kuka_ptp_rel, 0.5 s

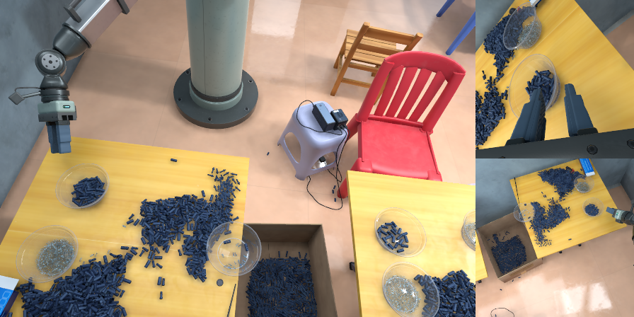R joints 28 73 137 119 50 -41 149, 853 -307 643, 76 16 -63, -22 -84 -49, 27. Camera 1285 160 1377, -54 0 -84, -10 99 7

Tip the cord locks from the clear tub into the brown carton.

PTP_REL {A1 -0.64, A2 -0.48, A3 5.7, A4 5.6, A5 -0.19, A6 1.07, A7 0.76}
